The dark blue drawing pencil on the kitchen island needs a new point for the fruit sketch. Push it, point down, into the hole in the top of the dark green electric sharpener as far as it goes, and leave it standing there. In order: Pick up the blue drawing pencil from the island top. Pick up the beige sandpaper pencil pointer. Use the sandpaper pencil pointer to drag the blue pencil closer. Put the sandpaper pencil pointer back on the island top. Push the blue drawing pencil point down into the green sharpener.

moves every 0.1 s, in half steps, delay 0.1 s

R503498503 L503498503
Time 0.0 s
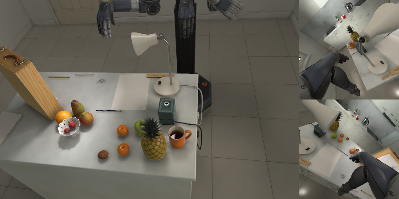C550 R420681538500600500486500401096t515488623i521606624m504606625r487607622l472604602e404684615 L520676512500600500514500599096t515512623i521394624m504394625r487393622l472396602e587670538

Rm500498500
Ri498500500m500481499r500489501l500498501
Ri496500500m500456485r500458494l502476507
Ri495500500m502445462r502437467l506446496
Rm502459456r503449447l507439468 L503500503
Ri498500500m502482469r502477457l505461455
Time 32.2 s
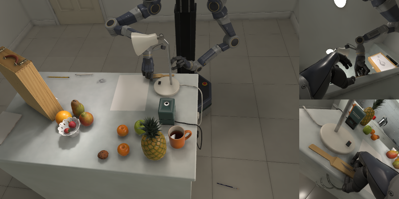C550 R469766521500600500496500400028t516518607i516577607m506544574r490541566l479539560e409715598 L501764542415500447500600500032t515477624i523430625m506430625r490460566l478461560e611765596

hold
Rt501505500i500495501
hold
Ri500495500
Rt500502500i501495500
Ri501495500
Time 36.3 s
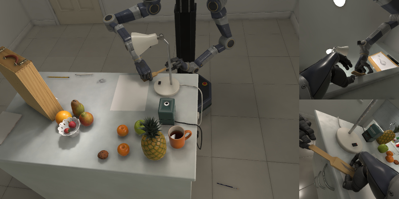C550 R462766519501600500553500415018t517524607i517568608m507545563r490542556l478542551e406710606 L494764538416499446499600500024t515472624i523433625m506435625r490460566l478461560e604768597

L484498488t500493499i500502500m500503499r500500499l501500498
L490498494t500499500m500501500r499500500l500500499
Lt500494499m500503500r500500499l500500499
L500500500t500502501m500499501r500500501l500500501
Lt500496499i500502499m500502499r500499500l501500500
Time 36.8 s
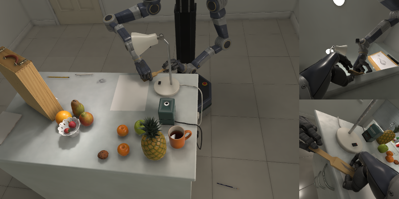C550 R462766519501600500553500415018t517524607i517568608m507545563r490542556l478542551e406710606 L490764536416500446500600500017t515468623i523436625m506437625r490460565l478461559e597770598

Lt500503501i500500501m500499501r500500501
hold
Lm500498501
L505498504
L506498502
hold
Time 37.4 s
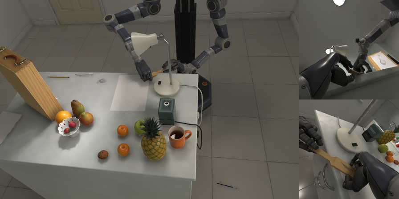C550 R462766519501600500553500415018t517524607i517568608m507545563r490542556l478542551e405710606 L490764536416500446500600500020t515470624i523436626m506436626r490460566l479461559e597770598

hold
hold
L502500504t500495500i500507500m500506500
L499500507
L500500506t500495500i500507500m500506500
Lt500495500i500507499m500506499
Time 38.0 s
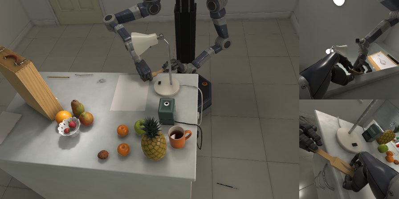C550 R462766519501600500553500415018t517524607i517568608m507545563r490542556l478542551e406710606 L490764536416500446500600500010t515466624i523442626m506440626r490460566l479461559e597770598

Li500507500m500506500
Lt499496500m500505500
Lt499500500i500501499m500505500
Lt501489496i498508497m500504497r500499499
Lt503477490i497513494m499509494r500500497l500500498
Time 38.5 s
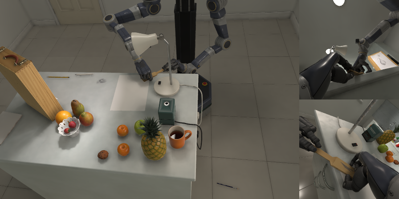C550 R462766519501600500553500415018t517524607i517568608m507545563r490542556l478542551e405710606 L490764536416499446499600500002t515464625i524446627m506446626r490460566l479461559e597770598

Lt504468485i496515493m499512492
Li496514492r500500497l500500497
Lt504470485m498510494r500500497
Li499515492r500500497l501499498
Lt504471486m497512494r500500497l501499498
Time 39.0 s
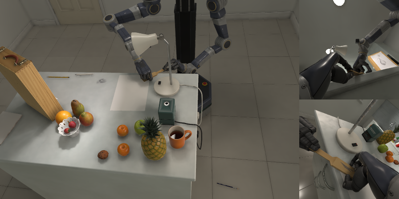C550 R462766519501600500553500415018t517524607i517568608m507545563r490542556l478542551e405710606 L490764536416500446499600500000t515462624i519448626m508447624r490460562l479461556e597770598

Rt500505498i501493497r500501499 Li502518492r500500497l500499498
Rt500502499i500498499r500501500 Lt502480491i504515494m501507496l500500498
Rt500499500i500501500r500499500 Lt501481492m500507496r500499497l500500498
Rt500497500i500502500r500499500 Li501513495l500499498
Rt500496501i500504500 Lt499481492i496513495
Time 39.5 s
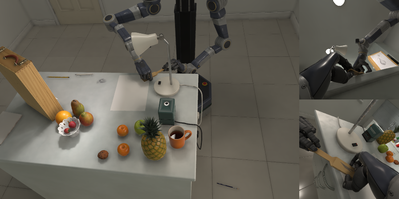C550 R462766519501600500553500415018t517524607i517569608m507545563r490542556l478542551e406710606 L490764536416499446499600500000t517460623i525446626m506452622r491460558l479460553e597770598

Rt499495500i499505500 Lt501479491i495514494m500504498r499499499l500499499
Ri499505500m500498504r500499502l501498502 Lt502477489i495517492m500505497
Rm500499505r500499506l501497503 Lt502477489i494518492m500506497r499498499
Rm500499510r500499505l500498505 Lt502476489i495519492m499507497
R502496501l500499504 Lt501479491m499504498
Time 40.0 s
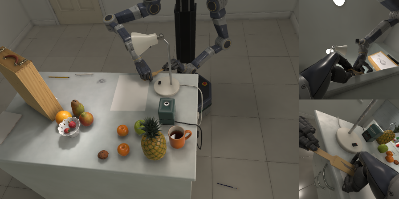C550 R462766519501600500553500415027t516518607i516575608m507544566r490540559l479540553e406710606 L490764536416500446499600500000t516458623i520445626m506454621r490458556l478459551e597770598

R502494501r500500502 Lt499485494i500518493m499502499
R502492501m500500503r500500502l501500502 Lt499484493i494516493m500502499
R502488501r500500502 Lt500481491i492516493m500503498
R502482501m499500502r500500502l501500502e498482496 Lt501478489i493518492m500505497
R502474504r500500502e498478496 Lt502477489i495520491m500506497
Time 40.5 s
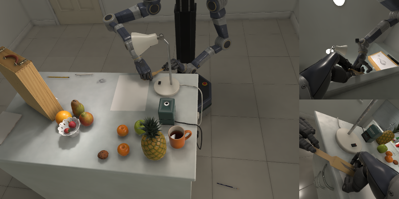C550 R462764519501600500553500415027t516518607i516576608m507543574r490540563l479539558e405710606 L490764536416499446499600500000t515457623i524445627m505454621r490457556l478459551e597770598

R498458517501506508500m500500499r500500502 Li498523490
R493440533500512518500m500500499 Lt500479491i498521491m499504498
R489428546499516526500l500500501 Li495518493
R485424554498518527500 Lt500478490m498505498
R484422558498520527500e501412527 Lt501478490i492514494m499505497
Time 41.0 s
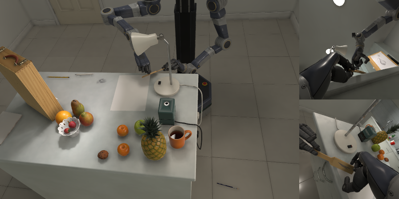C550 R459749526486599500544506410027t516518607i516576608m506543574r490540566l479539560e404693610 L490764536416499446499600500000t515457623i528449626m506454622r490457556l478459551e597770598

R483420559498520527500e504432522 Lt503475488i492513494m499507497
R482420558495520527500e502462523 L502496501
R476420558495520524500e499490520 L502490501t503475488m499507496
R473422559493520520500e497506519 L502486501t502474487i491518492
R469422558491520519500e497504521 L502482501i491519492m498508496
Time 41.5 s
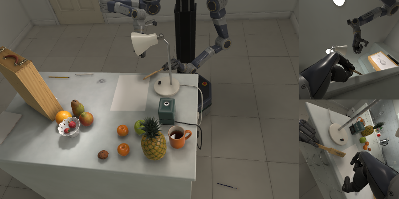C550 R453729540465594500526510404027t516518607i516576608m506543574r490540566l479539560e404683616 L490763536416500446499600500000t516456623i528447626m507455622r490457556l478459551e598769598

R464422556490520515500e497492540 L503478503t504474487m499508496
R457424556487518509500 L503476503
R447430555483518504500 L503478503t504473486m499508495
R440436551480516496500 L502480504
R434456543478514486500e504584580 L502488501
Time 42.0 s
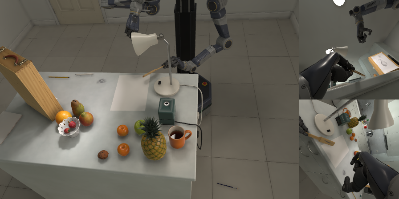C550 R441708555454589496507499400027t516518607i516576608m506543574r490540566l479539560e404684631 L490758536416500446500600500000t515456623i527448626m506455622r490457556l478459551e600769597

R429478536479512479500e512608571
R428502528483512474500e519622545
R432522523485512471500e527630521
R439542519491512471500e534630503
R442558518496514470500e541612504
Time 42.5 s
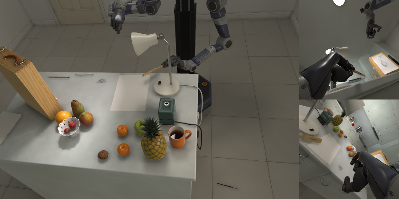C550 R423705564472595483492480402027t516518607i516576608m506543574r490540566l479539560e408714647 L490757536416500446500600500000t515456623i527448626m505455622r490457556l478459551e600769597

R446572520501518472500e547598498
R450582521507520474500e546586495
R458586524514522481500
R465582525519522484500
R476566524519518490500
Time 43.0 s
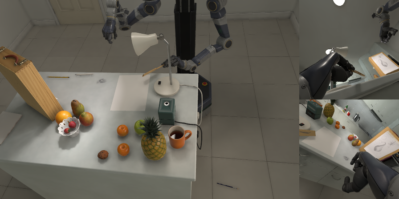C550 R409726570495599488471488405027t516518607i516576608m506543574r490540566l479539560e420740647 L490757536416500446500600500000t515456623i527448626m505455622r490457556l478459551e600769597

R485548521517516496500
R492524512
hold
hold
hold
R504498501500500500500
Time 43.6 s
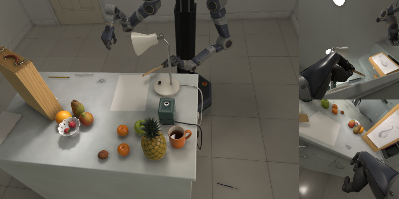C550 R405737574500600500461500408027t516518607i516576608m506543574r490540566l479539560e424744648 L490757536416500446500600500000t515456623i527448626m505455622r490457556l478459551e600769597

L503500503t504475487i492517492m500507496
L503510503t503478490i493515494m500505497
L502520501t503481492i493513495m500504498
L502522501t502489496i494508497m501501500
L502518501t501486494i494515494m500502499
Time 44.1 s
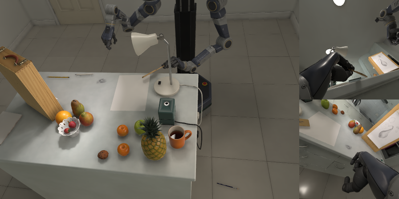C550 R405737574500600500461500408027t516518607i516576608m506543574r490540566l479539560e424744648 L490760536416500446500600500000t515455623i526446627m505456622r490457556l478459551e599769598

L503508503
Lt501486494i495514495m500501499
Li496512496
L502498501
Lt501486495
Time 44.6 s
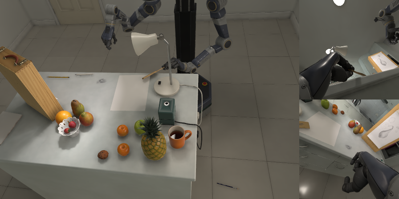C550 R405737574500600500461500408027t516518607i516576608m506543574r490540566l479539560e424744648 L490762536416500446500600500000t515456624i526447627m506456622r490457556l478459551e598769598

Lt501487495m500501500
hold
Lt500487495i495511496
Lt500490496i496508497
L502504501t500497499i499503499m500500499
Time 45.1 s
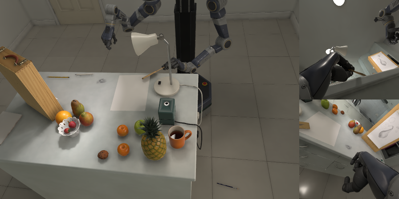C550 R405737574500600500461500408027t516518607i516576608m506543574r490540566l479539560e424744648 L490762536416500446500600500000t515456624i526447627m506456622r490457556l478459551e598769598

L502506501t500501500i501500500m500499500
L503508503t500502500i500498501m500497501
L503508503t499503500i500497501m500496501
L502506501t499504500i499496501m500494501
L502504501t498512500i499489498m501488501r500500503l500501502
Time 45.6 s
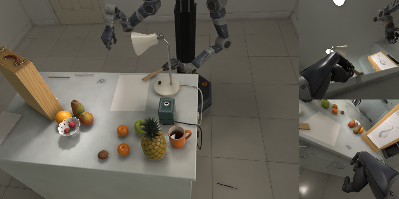C550 R405737574500600500461500408027t516518607i516576608m506543574r490540566l479539560e424744648 L490764536416500446500600500000t517459624i527443628m506455622r490457556l478459551e598770598

Lt498520501i499482497m501477503r500501504l500502505
Lt499519500i499484498r500502507l500501504
Lt500511500i498490499m500483502r500501504
Li498498500r500499503l500500502
L509498505t500501500r500500502
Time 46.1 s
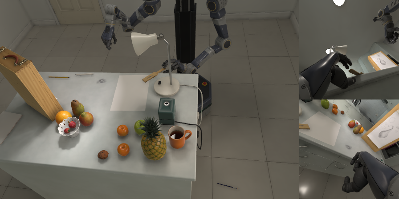C550 R405737574500600500461500408027t516518607i516576608m506543574r490540566l479539560e424744648 L490764536416500446500600500039t515480624i524425625m506427625r490459563l478460556e597770598

L516498509r500500502
L522498514l501500502
L527498518r500500502
L524500515
L518500513r500501501
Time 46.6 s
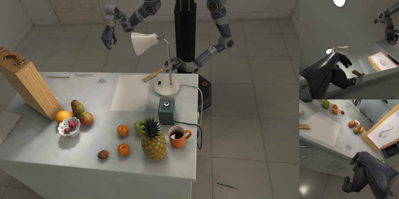C550 R405737574500600500461500408027t516518607i516576608m506543574r490540566l479539560e424744648 L495764539416500446500600500040t515481624i524426625m506426625r490459565l479460559e603768597

Ll500501501
hold
hold
L503498503
hold
hold
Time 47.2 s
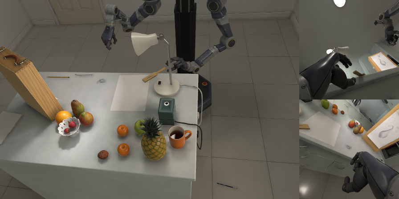C550 R405737574500600500461500408027t516518607i516576608m506543574r490540566l479539560e424744648 L497764540416500446500600500040t515481624i524426625m506426625r490460566l478461560e606767597

hold
Lt500503501i499495501m500504498
Lt500513502i497485502m499517487
Lt500523500i495477500m499529468
Lt501526498i495479499m500524459
Lt500519497i494483497m501512465
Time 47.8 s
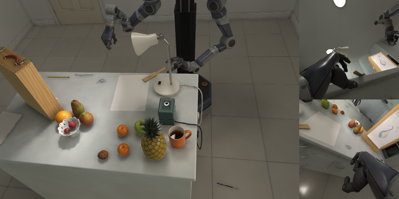C550 R405737574500600500461500408027t516518607i516576608m506543574r490540566l479539560e424744648 L497764540416500446500600500059t515502625i519403626m505454594r490460566l478461560e606767597

Lm501502485
Lm500501494
Lm500500496
Lt500497501i500504501
L499498502t500489501i500512501m500500498
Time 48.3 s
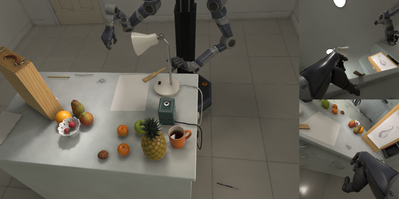C550 R405737574500600500461500408027t516518607i516576608m506543574r490540566l479539560e424744648 L497764540416500446500600500071t515512623i515396624m506456575r490460566l478461560e606767597

L496500499500498500500i500512501
L494500498t500488500i500509499
L494498498500498500500t500489500i500509500
L491500498500496500500t500488500i500511500
L490500496t500487500i500512500
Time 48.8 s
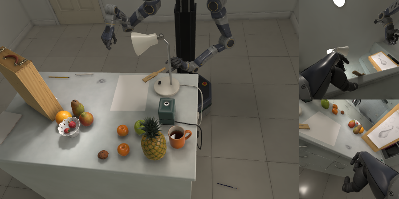C550 R405737574500600500461500408027t516518607i516576608m506543574r490540566l479539560e424744648 L495764539417500444500600500042t515493624i515416626m506456574r490460566l478461560e603768598

L490500496500498500500t500489500i500511500
L491500498500496500500t500490500i500512500
L491498498t500491500i500512500
L493498496500498500500t500491500
L494500498500498500500t500490500i500507500
